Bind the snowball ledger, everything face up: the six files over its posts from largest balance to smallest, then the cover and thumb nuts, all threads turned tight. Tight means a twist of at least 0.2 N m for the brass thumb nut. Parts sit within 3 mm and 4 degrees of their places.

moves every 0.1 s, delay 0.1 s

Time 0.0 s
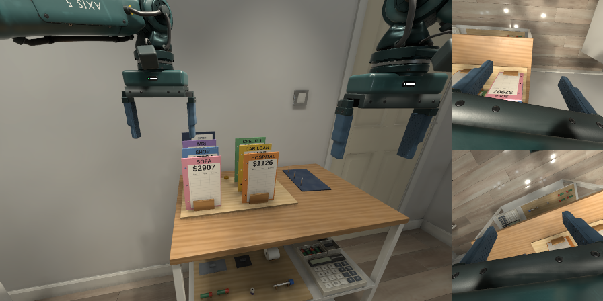C519 R562530320500600500400500498110e604498262 L466529342500600500400500499110e427492280 E499520

hold
R500498500 L500498500
R500493500e500493500 L500493500e500493500
R500485500e500485500 L500486500e500485500
R500479500e500480500 L500480500e500480500
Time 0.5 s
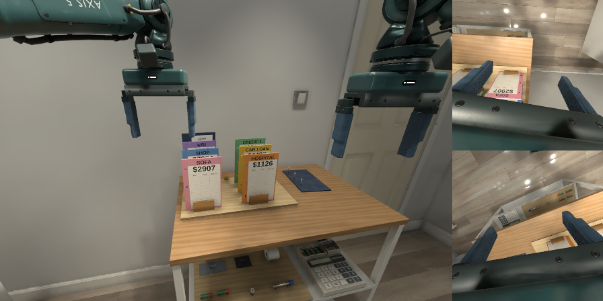C519 R562530320500600500400500498110e603498262 L466528342500600500400500499110e427493279 E499520

R500475500e499478500 L500475500e502479500
R500476500e499478500 L500475500e502479500
R500479500e500479500 L500479500e500480500
R500479500e500479500 L500480500e500480500
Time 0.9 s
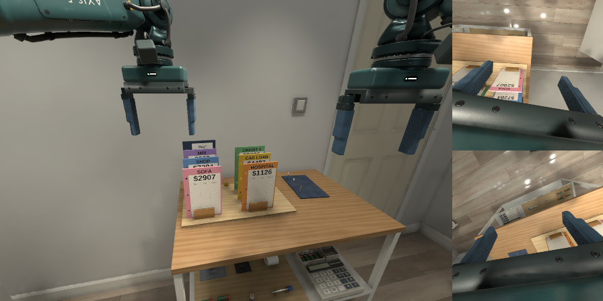C519 R562528320500600500400500498110e603498262 L466527342500600500400500499110e428493280 E499520

R500480500e500479500 L500480500e500480500
R500481500e500480500 L500480500e500480500
R500480500e500480500 L500480500e500480500
R500480500e500480500 L500480500e500480500
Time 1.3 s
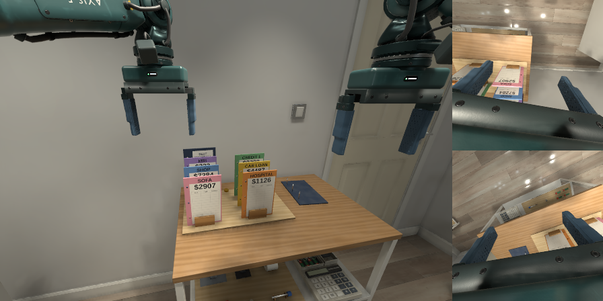C519 R562528320500600500400500498110e603498262 L466527342500600500400500499110e428493280 E499520

R500481500e500480500 L500481500e500480500
R500481500e500480500 L500481500e500480500
R500483500e501481500 L500483500e498480500
R500489500e503485500 L500489500e497483500
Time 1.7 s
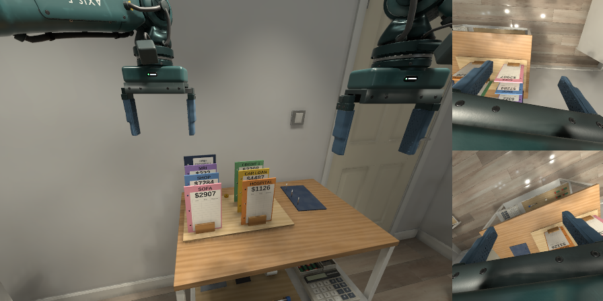C519 R562529320500600500400500498110e603498262 L466527342500600500400500499110e428493280 E499520

R500497500
hold
hold
hold
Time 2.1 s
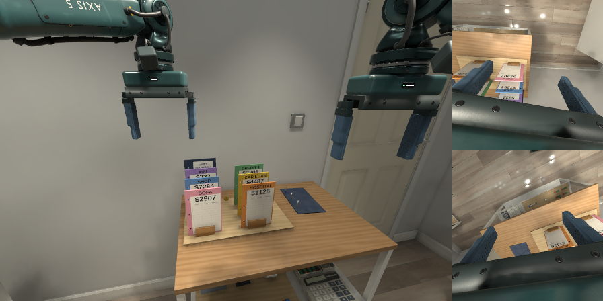C519 R562531320500600500400500498110e604498262 L466529342500600499400500499110e427492279 E499520

hold
B502498500
B505495499
B510490498
B514486498
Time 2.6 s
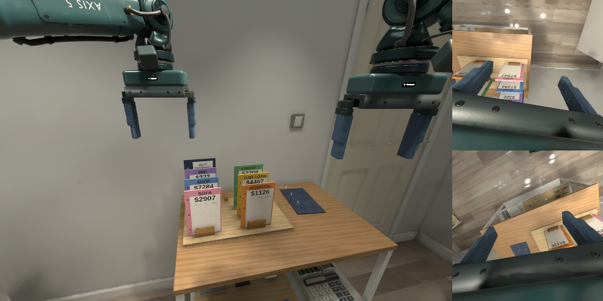C519 R562530320500600500400500498110e604498262 L466529342500600500400500499110e427492280 E499520

B519481497
B523477496
B526474496
B529471496
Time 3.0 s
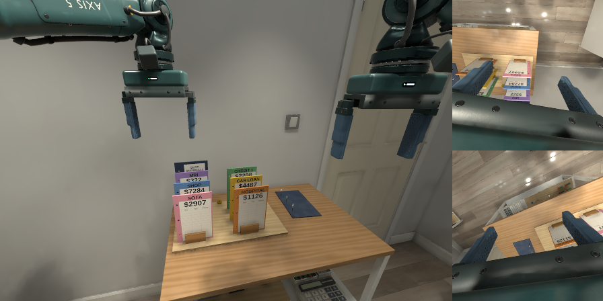C519 R562530320500600500400500498110e604498262 L466529342500600500400500499110e427492280 E499520

B532468495
B533466495
B535465494
B536464494
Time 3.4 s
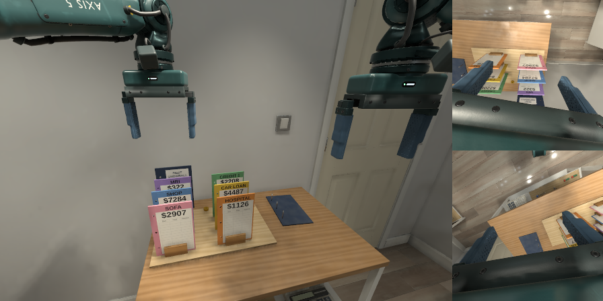C519 R562530320500600500400500498110e604498262 L466529342500600500400500499110e427492279 E499520

B536463494
B536463495
B535465495
B533467495
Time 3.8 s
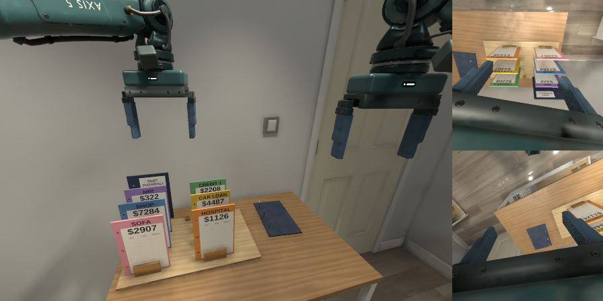C519 R562530320500600500400500498110e604498262 L466529342500600500400500499110e427492280 E499520

B531468495
B529471495
B526474496
B522478496
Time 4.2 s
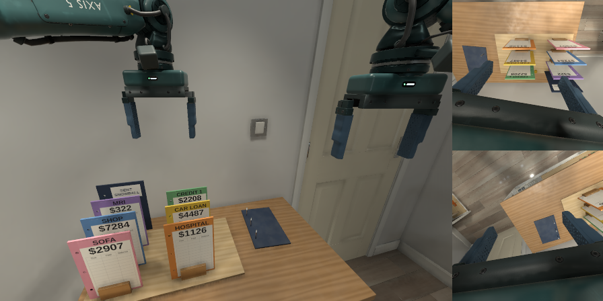C519 R562530320500600500400500498110e603498262 L466529342500600500400500499110e427492279 E499520

B518482497
B514486498
B509490499
B505495499
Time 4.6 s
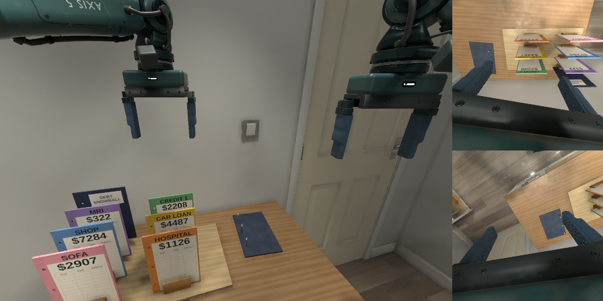C519 R562530320500600500400500498110e603498262 L466529342500600499400500499110e427492279 E499520

hold
hold
hold
hold
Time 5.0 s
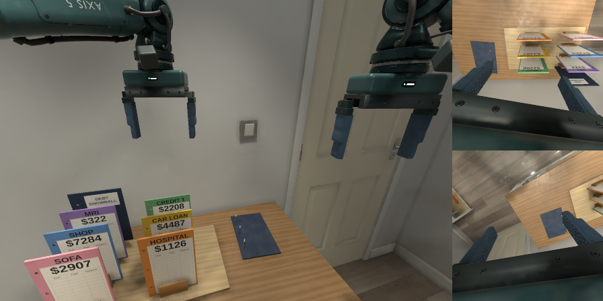C519 R562530320500600500400500498110e604498262 L466529342500600500400500499110e427492280 E499520

hold
E508508
E530530
E556554
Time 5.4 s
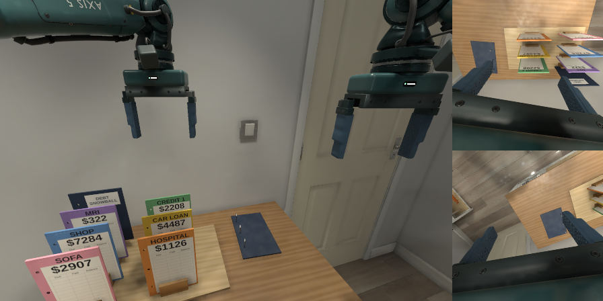C520 R563530320500600500400500499110e604497261 L466529342500600500400500499110e428492280 E500520

E569567
E560558
hold
hold
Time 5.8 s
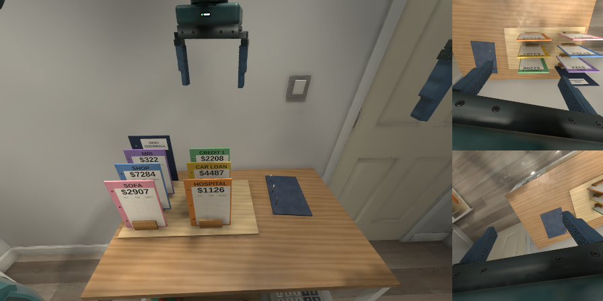C534 R583525301500600500403500524110e609492234 L496523347500600500403500524110e443486296 E514534

hold
hold
hold
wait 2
R500500500500500500460 L492506502498494499460e490504505
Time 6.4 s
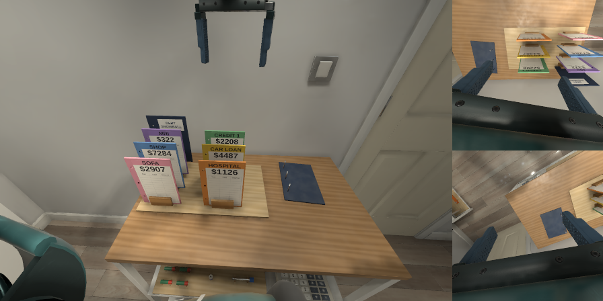C537 R587524296500600500404500530110e609491228 L503522347500600499405500530110e447485300 E517537

R500500500500500500460 L483513504497487498460e478508508
R499500501500500500460 L473520508495479496460
R499500500500500500460 L467525509493474495460
R500500500500500500460 L464527509493472495460e458516508
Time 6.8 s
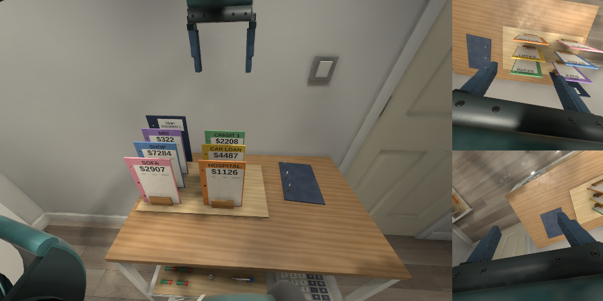C537 R587523297500600500404500530090e609491228 L496527349504600495401504511092e438488302 E517537

R500500500500500500460 L464527509493471495460e457521508
R500500500500500500460 L464527510493471495460e459524506
L465527510493472495468e460527504
L465527510493472495500e461529503
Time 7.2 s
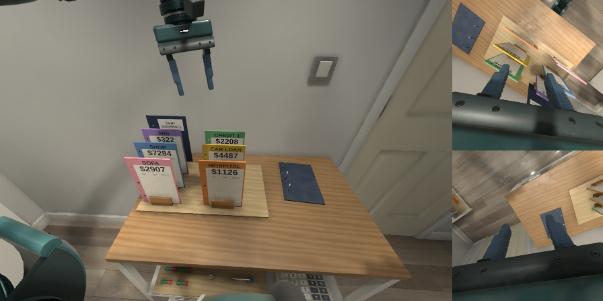C537 R587524296500600500404499530054e609491228 L480539353515598488406511466056e420497305 E517537

L464527511493471495500e463529499
L464527511493471495500e466529496
L465526511493472495500e469529494
L465526511493472495500e471529493
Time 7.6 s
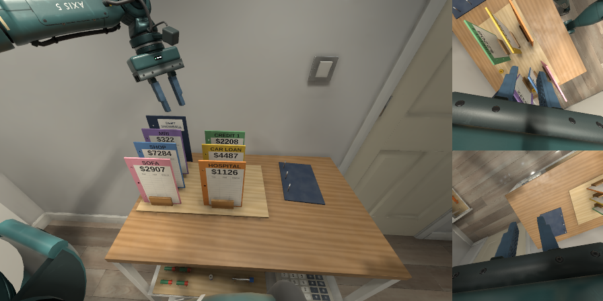C537 R587524296500600500404499530032e609491228 L464552358529595488431511428033e403510305 E517537

L464527511493472496500e473528490
L464527511493472496500
L466526512493472495500
L472520510495477496500e484521491
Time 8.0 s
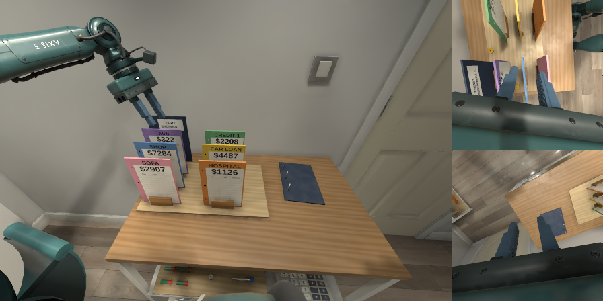C537 R587524296500600500404499530032e609491228 L448563363540591492469505405033e391522301 E517537

L480515506496484498500
L489508503498492499500
hold
hold
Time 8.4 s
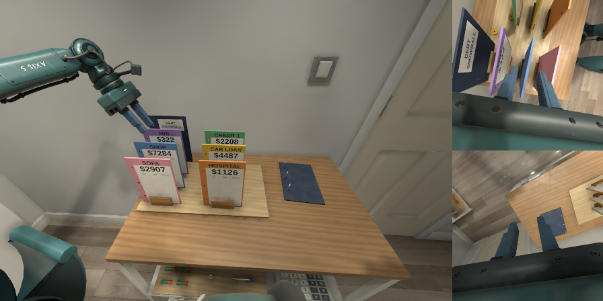C537 R587524296500600500404500530032e609491228 L439570366545589497495500400033e386528297 E517537

hold
hold
R501500500500501500500
R504501498500503502500
R508503496501507504500
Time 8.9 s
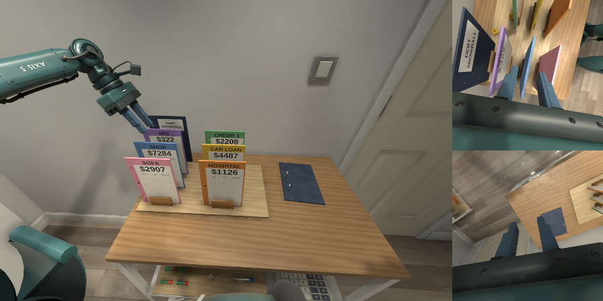C537 R588524296499600500405499531032e609491228 L439570366545589498495500400033e386528297 E517537

R512506495501511506500e506504487
R515508494501514508500e506504483
R517509492502517510500e509508480
R519512491502520512500e512512477
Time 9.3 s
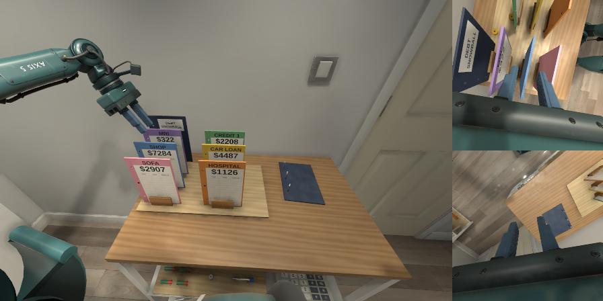C537 R593526294489599503413489547032e612493223 L439570366545589498494500400033e386528297 E517537

R520515490501522515500e513516476
R520518490500524517500e514519475
R519520490499525520500e514523474
R516523491499526523500e514526474
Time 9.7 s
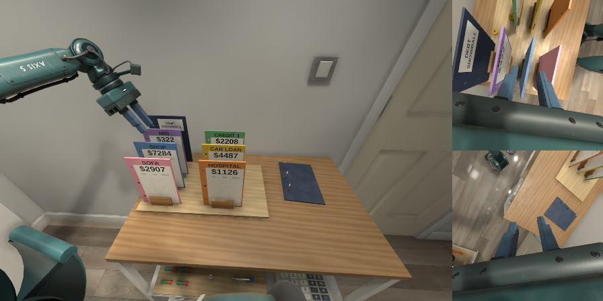C537 R602534290467594512440470574032e618500212 L439570366545589497494500400033e386528297 E517537

R513526493498526525500e514531475
R509528496496526526500e514534478
R504529499494525528500e513537482
R499529503493523530500e511539486
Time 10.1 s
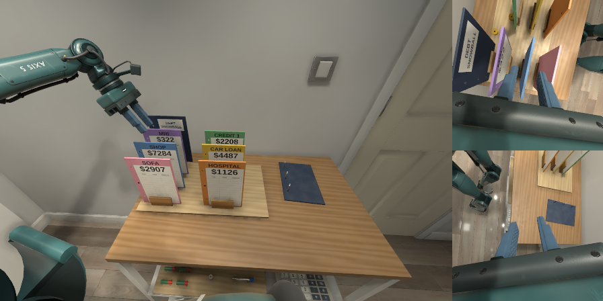C537 R607546287441576527489459591032e624514201 L439570366545589498494500400033e386528298 E517537

R493530506491520531500e510541491
R489529508490517532500
R484526511489514531500e507540499
R479523513488511530500e506540503
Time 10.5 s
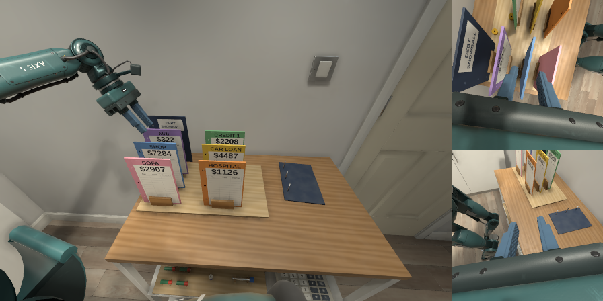C537 R603558290420546538532478592032e628532196 L439570366545589498494500400033e386528298 E517537

R476520514489508529500
R474516514490504527500
R474514513490502524500e502530512
R474510512490500521500e501523514
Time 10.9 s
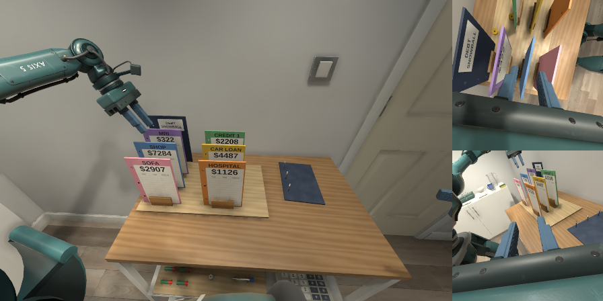C537 R592566297410515541543512590032e630549199 L439570366545589498494500400033e386528298 E517537

R475507511491499518500e500520514
R477507509492499515500
R482505508493499511500
R486504506495499508500
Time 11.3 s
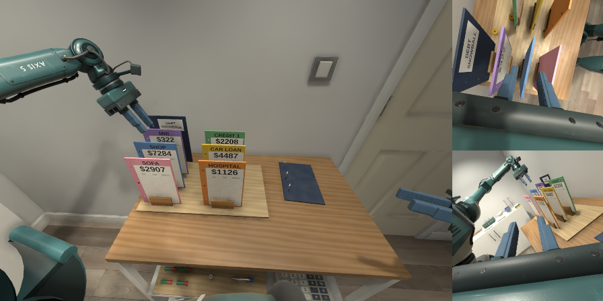C537 R582569301408497539535534587032e630559205 L439570366545589498494500400033e386528298 E517537

R491502504497499505500e500505506
R496501501498499503500
hold
hold
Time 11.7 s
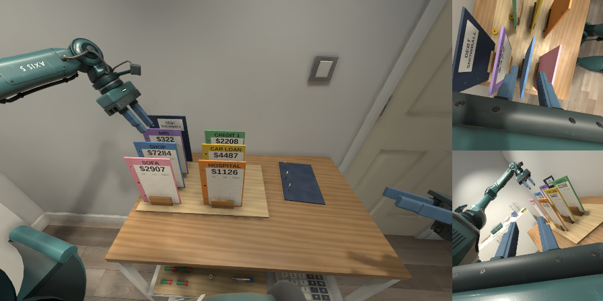C537 R578570303408492537531540586032e630562208 L439570366545589497494500400033e386528297 E517537

R500500500
hold
L501504500
L501511499
L501519498
